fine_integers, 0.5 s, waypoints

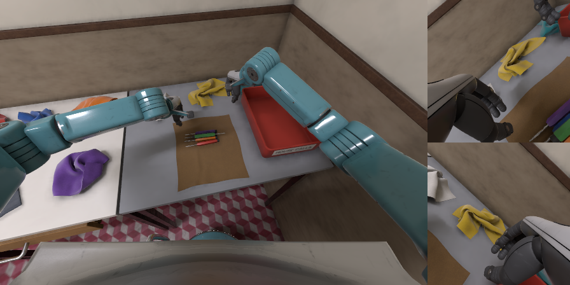R 638 -71 116, 3 6 -100, 96 26 4, 23, tips 15 28 124, 21 66 126, 4 66 125. L 557 129 74, 5 -9 -99, -100 -9 -4, 20, tips 15 -29 124, 21 -64 126, 4 -65 126. Base. Head 0 57. Camera 143 0 555, 54 0 -84, 0 -100 0
63814,-7078,11577,-18954,-24855,-976,2297,1462,2789,12411,2137,6575,12557,369,6598,12538,55721,12863,7396,22884,-21048,1507,2048,1483,-2910,12430,2102,-6439,12558,434,-6476,12551,0,0,0,-5,9997

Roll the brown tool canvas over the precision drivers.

61501,-2808,5692,-17676,-25149,-1183,2313,1485,2859,12408,2134,6582,12555,374,6521,12533,58030,12614,4169,22610,-21100,1539,2236,1461,-2888,12431,2102,-6538,12558,434,-6576,12551,2,4,0,1,9992
